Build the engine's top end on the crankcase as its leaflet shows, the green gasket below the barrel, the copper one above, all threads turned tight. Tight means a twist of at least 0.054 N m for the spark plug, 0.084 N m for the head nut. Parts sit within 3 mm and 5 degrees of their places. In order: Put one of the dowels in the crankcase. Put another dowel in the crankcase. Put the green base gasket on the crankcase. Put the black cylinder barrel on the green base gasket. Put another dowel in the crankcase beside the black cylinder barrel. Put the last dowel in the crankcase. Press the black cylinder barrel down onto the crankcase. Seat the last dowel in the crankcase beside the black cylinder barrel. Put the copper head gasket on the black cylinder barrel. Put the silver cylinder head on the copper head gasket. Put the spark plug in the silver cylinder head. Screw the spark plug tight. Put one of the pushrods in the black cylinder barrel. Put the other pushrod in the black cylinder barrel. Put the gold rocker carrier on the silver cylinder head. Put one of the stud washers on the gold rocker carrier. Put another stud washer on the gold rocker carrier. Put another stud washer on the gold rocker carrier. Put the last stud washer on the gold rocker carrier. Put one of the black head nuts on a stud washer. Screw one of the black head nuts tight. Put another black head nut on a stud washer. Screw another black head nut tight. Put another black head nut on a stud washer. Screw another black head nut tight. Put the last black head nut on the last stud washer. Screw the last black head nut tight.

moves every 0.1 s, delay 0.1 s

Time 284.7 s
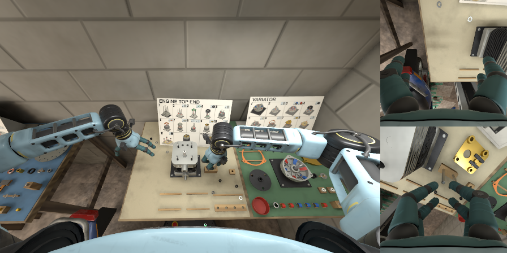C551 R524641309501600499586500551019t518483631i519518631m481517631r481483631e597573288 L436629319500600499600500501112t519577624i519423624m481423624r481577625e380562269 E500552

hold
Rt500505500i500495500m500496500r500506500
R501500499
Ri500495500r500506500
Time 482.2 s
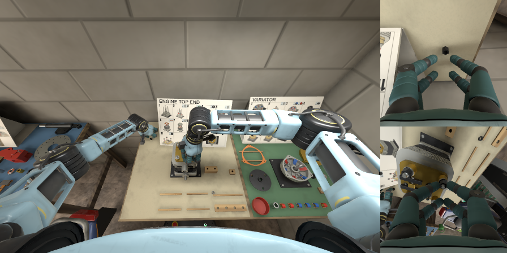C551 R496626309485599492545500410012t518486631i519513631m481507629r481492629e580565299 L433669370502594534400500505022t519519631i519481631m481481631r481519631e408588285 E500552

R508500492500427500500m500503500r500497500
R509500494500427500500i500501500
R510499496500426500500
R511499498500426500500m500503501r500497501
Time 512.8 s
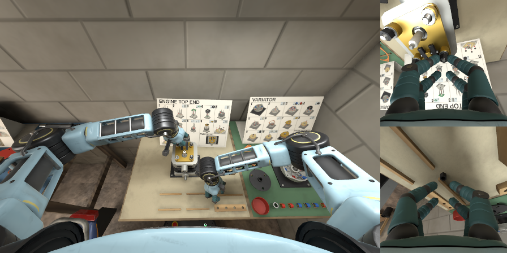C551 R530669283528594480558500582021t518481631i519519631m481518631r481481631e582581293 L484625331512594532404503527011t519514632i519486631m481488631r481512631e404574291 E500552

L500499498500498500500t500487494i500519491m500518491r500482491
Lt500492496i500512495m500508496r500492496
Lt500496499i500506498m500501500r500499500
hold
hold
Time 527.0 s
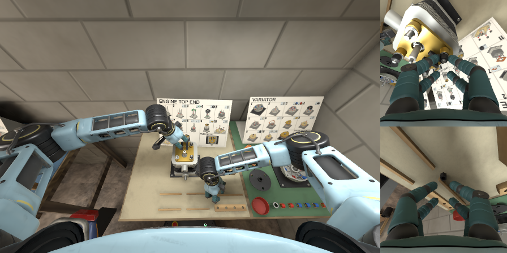C551 R530669283528594480558500582021t518481631i519519631m481518631r481481631e582581293 L485625330523594524423503564013t518515631i519486631m481487631r481514631e401570291 E500552

Lt500496498i500509496m500507497r500494497
Lt500491496i500515493m500513494r500487494
Lt500490495i500516492m500514493r500486493
L499499499500499500500t500494498i500509497m500505498r500495498
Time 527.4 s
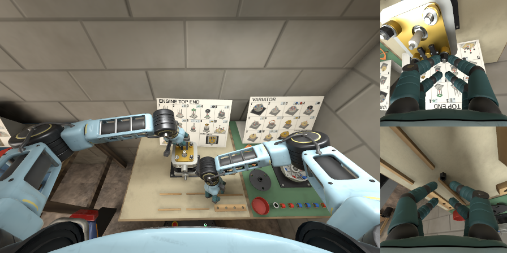C551 R530669283528594480558500582021t518481631i519519631m481518631r481481631e582581293 L484625331511594532403502525009t518513631i519488631m481493629r481508629e405571292 E500552

Lt500496499i500507498m500501500r500499500
hold
L501499498500513500500i500507497
L503499497500535500500m500502499r500498499
L505499496500555500500
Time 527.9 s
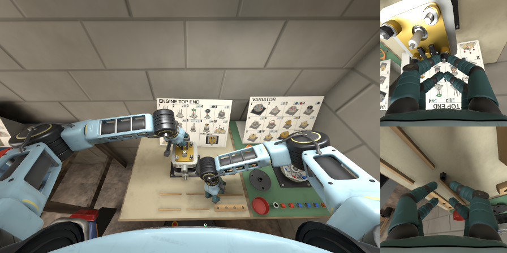C551 R530669283528594480558500582021t518481631i519519631m481518631r481481631e582581293 L484625331511594532404502527009t518513631i519488631m481493629r481507629e404571292 E500552

L505499495500567499500t500494498i500509496m500504498r500496498
L505499493500572499500t500493497i500511495m500506497r500494497
L504499492500573499500t500492496i500513494m500507496r500492496
L503499492500574499500t500491496i500515493m500509495r500491495
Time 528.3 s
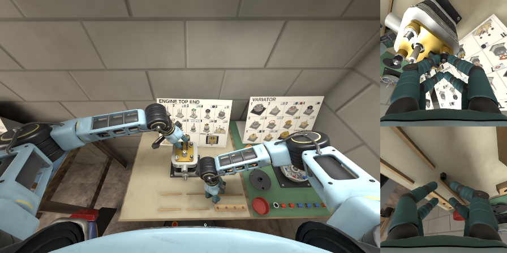C551 R530669283528594480558500582021t518481631i519519631m481518631r481481631e582581293 L486625329529594517442502582009t518513631i519488631m481494629r481507629e400569290 E500552

L501499491500574499500t500490496i500517493m500510495r500489495
L500499491500574499500t500489496i500517492m500511495
L498499491500574499500r500489495
L497499492500574499500m500511494
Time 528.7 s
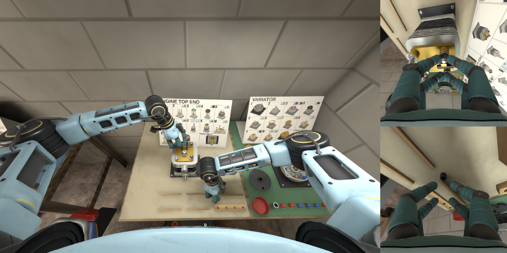C551 R530669283528594480558500582021t518481631i519519631m481518631r481481631e582581293 L487625326532594490522503597008t518512630i519489631m481494628r481506628e404568293 E500552

L495499493500574499500
L494498494500574499500
L493499495500574499500
L493499497500574500500
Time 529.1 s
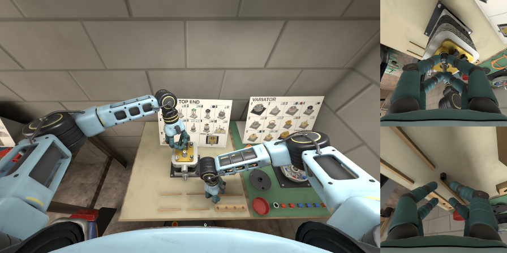C551 R530669283528594480558500582021t518481631i519519631m481518631r481481631e582581293 L485625324515594469587502548007t518512630i519488631m481495628r481506628e414567298 E500552

L493499499500574500500
L495499499500548500500t500495498i500509496m500505497r500494497
L500499499500502500500t500501500i500501500m500500501r500499500e502496501
L505499498501459500500t500503500i500498500m500498500r500502500
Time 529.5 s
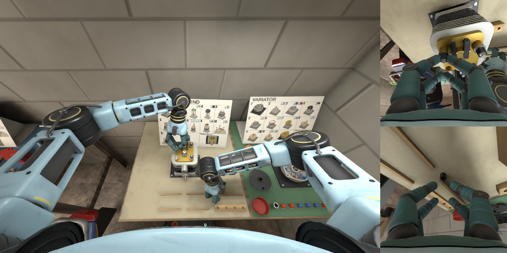C551 R530669283528594480558500582021t518481631i519519631m481518631r481481631e582581293 L482625323489594467596502473008t519512630i519488631m481494628r481506628e423565302 E500552

L507499499501434501500t500504500i500497500m500497500r500504500
L507500500500425501500
L507499502500423500500t500501500r500502500
L506499504500422500500
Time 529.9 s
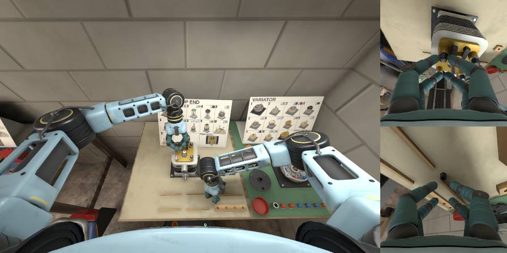C551 R530669283528594480558500582021t518481631i519519631m481518631r481481631e582581293 L484625323507594467596503529015t519516630i519484631m481492629r481509629e417566300 E500552

L505499506500421499500m500496501r500504501
L504499506499421499500t500501501i500499500m500494502r500505502
L502499507499421499500m500494502r500506502
L500499507500422499500m500495502
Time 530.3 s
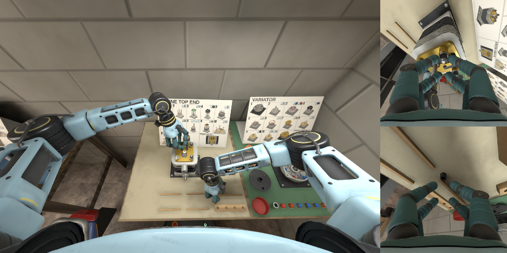C551 R530669283528594480558500582021t518481631i519519631m481518631r481481631e582581293 L487625326530594486538502593015t519516630i519484631m481489629r481512629e405567294 E500552

L499499506500422499500r500503501
L498499505500422499500m500498501
L496499505500422499500e505505502
L495499504500421499500t500495500i500505500m500505500r500496500e514507507
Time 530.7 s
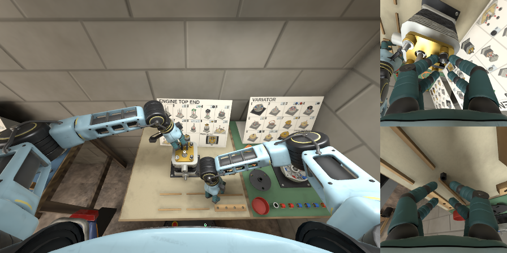C551 R530669283528594480558500582021t518481631i519519631m481518631r481481631e582581293 L486625329530594514452502588017t519517631i519483631m481484631r481516631e400568291 E500552

L494499503501421500500e522510511
L496499501501448500500t500495500
L500499500501495500500t500499500i500501500m500504500r500496500
L504500497500539500500t500495498i500507498m500506498r500494498
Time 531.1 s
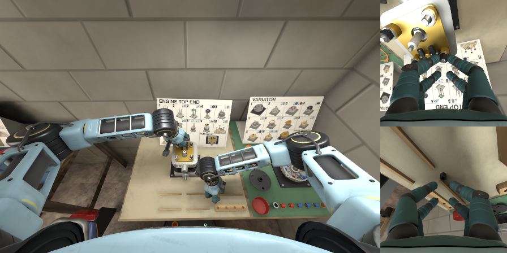C551 R530669283528594480558500582021t518481631i519519631m481518631r481481631e582581293 L484625331510594532403502523011t519513632i519486631m481488631r481513631e405571293 E500552

L506500495500565500500t500489495i500513494m500512494r500488494
L506499494500575499500t500486494i500519491m500517491r500484492
L506499493500577499500t500487494m500513493
L504498492500578498500t500486494i500518491m500513494r500488494
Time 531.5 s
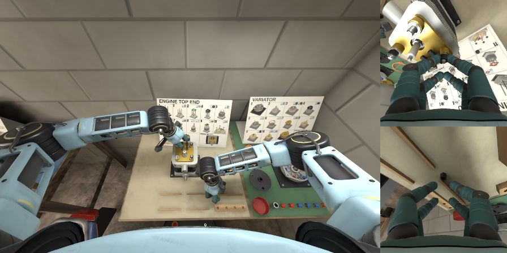C551 R530669283528594480558500582021t518481631i519519631m481518631r481481631e582581293 L486625330525594522429502571008t519512631i519488631m481495628r481506628e401569291 E500552

L503498491500578498500m500512494
L501499491500579498500
L499499491500579499500
L498498491500579499500
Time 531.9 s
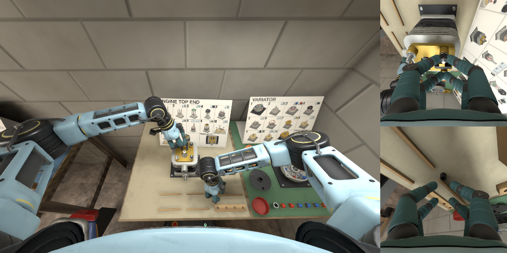C551 R530669283528594480558500582021t518481631i519519631m481518631r481481631e582581293 L487625327533594494510503599007t519512631i519488631m481495628r481506628e403567292 E500552

L496498491500579499500
L494499493500579499500
L493499494500579499500
L492499496500578500500
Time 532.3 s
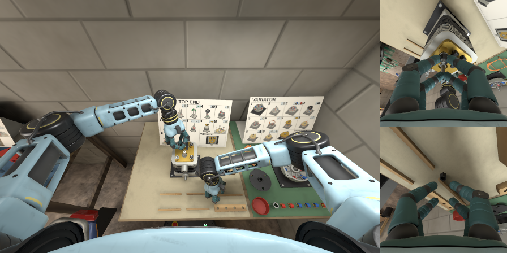C551 R530669283528594480558500582021t518481631i519519631m481518631r481481631e582581293 L485625324516594470584503554007t519512631i519488631m481495628r481506628e413567298 E500552

L492498498500578500500e533487512
Lt500494497i500510496m500506497r500494497
L499499499500508500500t500501500i500501500m500501500r500501500
L503499498501466500500t500503500i500498500m500498500r500502500
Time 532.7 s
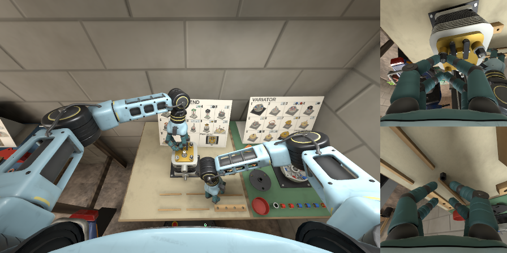C551 R530669283528594480558500582021t518481631i519519631m481518631r481481631e581581293 L482626323489594467597502474008t519511630i519487631m481495628r481506628e423564302 E500552

L506499498501441500500t500505500i500497499m500496500r500504500
L506499500500432500500
L506500502500429500500t500502500
L506500504500429500500i500499500m500497500
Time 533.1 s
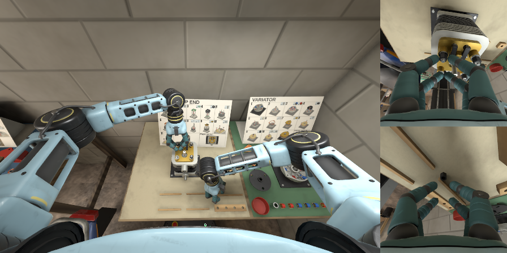C551 R530669283528594480558500582021t518481631i519519631m481518631r481481631e582581293 L484625323506594466597502522015t519516630i519484631m481492629r481510628e417565300 E500552

L506500504499428500500m500495501r500503501
L504499505499428500500t500501501m500494502r500505502
L503499505499428500500m500494502r500505502
L501499506500429499500t500496501i500504501m500501502r500500502
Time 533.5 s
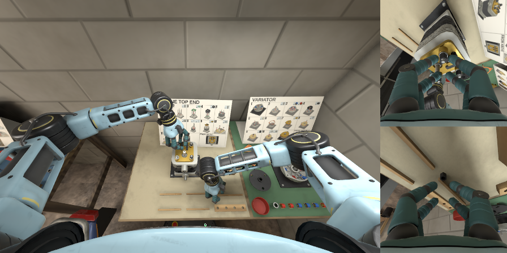C551 R530669283528594480558500582021t518481631i519519631m481518631r481481631e582581293 L487626325528594481550502586017t519516631i519483631m481488629r481512629e407567295 E500552

L500499506500429499500t500495500
L500499505500441499500t500494500r500497501
L500499502500462499500t500499499i500505500m500504500r500496500
Lt500495498i500507497m500506497r500494498
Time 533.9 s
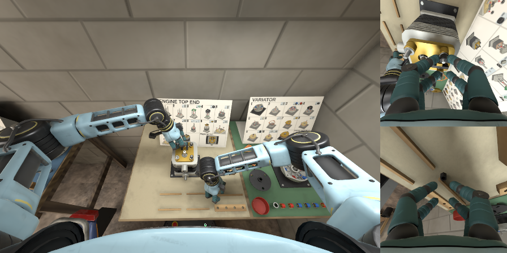C551 R530669283528594480558500582021t518481631i519519631m481518631r481481631e582581293 L487626328533594507475502597011t519513632i519486632m481488631r481513631e400567291 E500552

Lt500490495i500514493m500513494r500488494
L500499499t500485493i500518490m500517491r500484491
Lt500486494i500517491m500513493r500487493
Lt500483493i500522489m500516491r500484491
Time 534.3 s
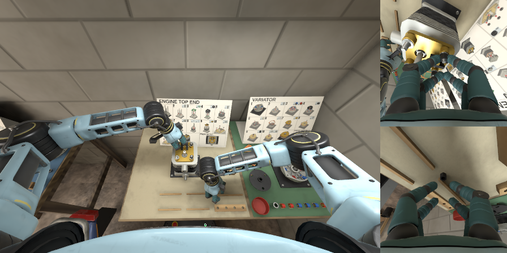C551 R530669283528594480558500582021t518481631i519519631m481518631r481481631e582581293 L487626329532594512460502592008t519512631i519488631m481495628r481506628e400567290 E500552

Lt500475486i500535477m500528480r500472480
L500499498500503500500t500471481i500540469m500534472r500466473
L501499496500521500500t500471481i500541468
L501499494500542500500
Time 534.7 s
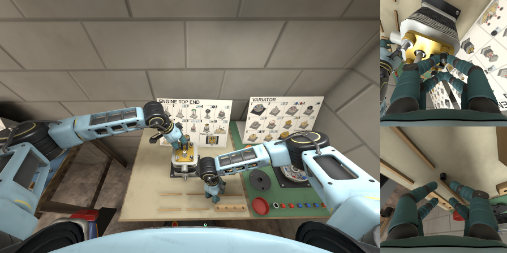C551 R530669283528594480558500582021t518481631i519519631m481518631r481481631e582581293 L487626329533594512461502592006t519511630i519488630m481496628r481505628e400567290 E500552

L501498492500557500500
L500498491500564500500
L498498491500567500500
L497498492500567500500
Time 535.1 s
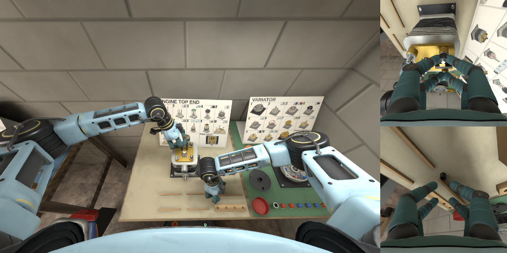C551 R530669283528594480558500582021t518481631i519519631m481518631r481481631e582581293 L487626327533594493513502599006t519510630i519488630m481496628r481505628e403567292 E500552

L496498492500566499500
L495498493500562499500
L495498495500554499500
L495498496500544500500
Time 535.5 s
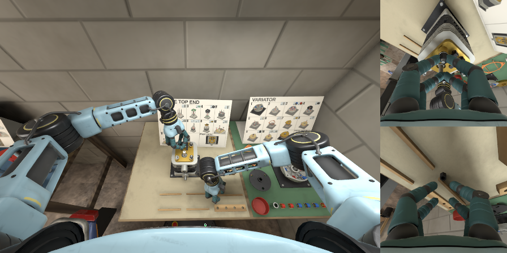C551 R530669283528594480558500582021t518481631i519519631m481518631r481481631e581581293 L486626324520594472577502563006t519510630i519488630m481496628r481505628e411567297 E500552

L496498497501529500500
hold
hold
L499498499
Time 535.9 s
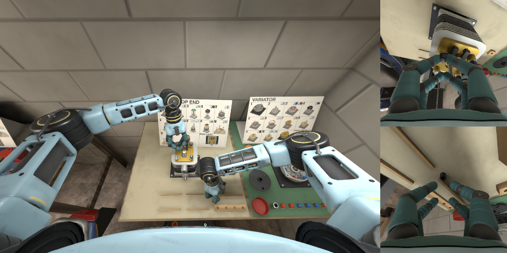C551 R530669283528594480558500582021t518481631i519519631m481518631r481481631e581581293 L484626323508594466596502529006t520510630i519488631m481496628r481505628e416566299 E500552

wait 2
Lt499485493i500524487m500519488r500481488
Lt500501500i500501500m500500499r500501500
Lt500502500i500498500m500498500r500502500
Lt500504500i500496500m500496500r500504500
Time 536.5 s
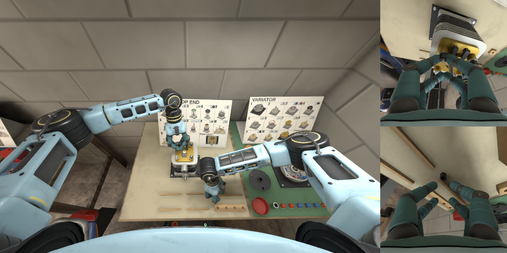C551 R530669283528594480558500582021t518481631i519519631m481518631r481481631e581581293 L484625323508594466596502528009t520512630i519487631m481495628r481507628e417566299 E500552

hold
hold
L500500499m500496501r500502501
Lt499501501i500499500m500494502r500505502
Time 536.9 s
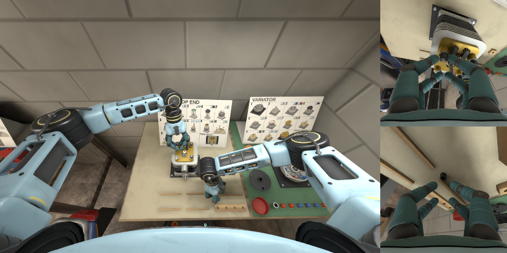C551 R530669283528594480558500582021t518481631i519519631m481518631r481481631e582581293 L484625323508594467596502528015t520515630i519484631m481492628r481510628e417566300 E500552

Lt499502501m500493502r500506502
Lm500494502r500506502
Lm500495501
Lm500497501r500503501
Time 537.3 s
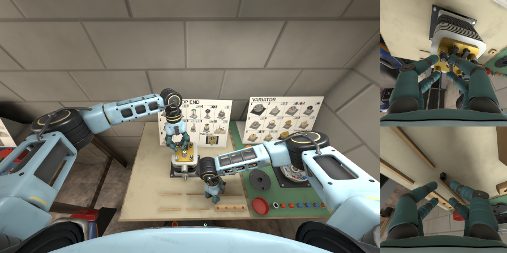C551 R530669283528594480558500582021t518481631i519519631m481518631r481481631e582581293 L484625323508594467596502528017t519516631i519483631m481485630r481515630e417566300 E500552

Lt499501500
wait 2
L501499499500487500500t500495500i500505500m500504500r500495500
L502499500500476500500t500495500e490499497
L502500500500476500500i500505500m500505500
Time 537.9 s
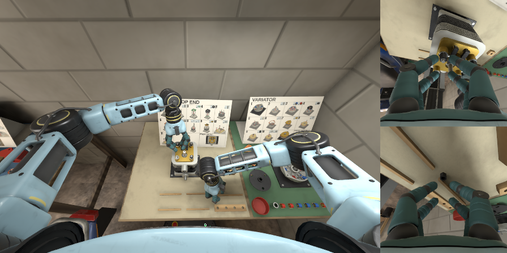C551 R530669283528594480558500582021t518481631i519519631m481518631r481481631e581581293 L484625323510594467594502534015t518515631i519485631m481484631r481516631e416566299 E500552

Lt500495500i500505500m500505500r500495500
Lt500498499i500504498m500502499r500498499
Lt500493497i500511495m500508496r500491496
Lt500489495i500517492m500514493r500485493
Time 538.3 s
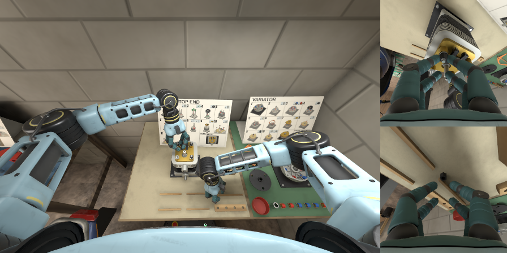C551 R530669283528594480558500582021t518481631i519519631m481518631r481481631e582581293 L485625324515594469587502549010t518513631i519487632m481489631r481511631e414566299 E500552

Lt500488494i500520490m500516492r500484492
L500499499t500488495i500520491
hold
Lt500481490i500530482m500522486r500478486
Lt500472482i500541468m500533474r500467473
L499499498500509500500t501471482i500542467m500534473
L497499498500526500500r500467472
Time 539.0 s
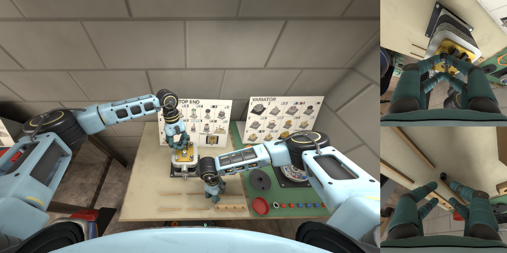C551 R530669283528594480558500582021t518481631i519519631m481518631r481481631e582581293 L485625324515594469587502549006t518511630i519488631m481495628r481504628e413566298 E500552

L496499497500538500500
L495499498500542500500
L496498499500534500500
L497499499500521500500
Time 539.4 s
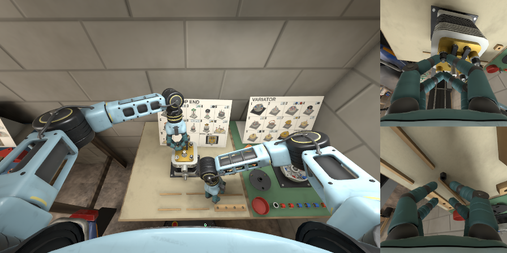C551 R530669283528594480558500582021t518481631i519519631m481518631r481481631e581581293 L484625323502594465599502512006t520510630i519488631m481495628r481504628e418565300 E500552

hold
hold
hold
hold
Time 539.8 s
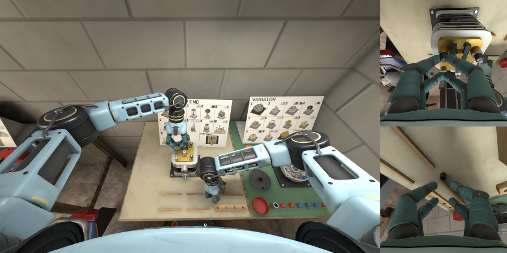C551 R530669283528594480558500582021t518481631i519519631m481518631r481481631e582581293 L483625323498594465600502499006t520510630i519488631m481495628r481504628e420565301 E500552

Lt498473483i501542466
hold
Lt499484492i501527485m500520487r500480487
Lt501498499i500503499m500502499r500498499
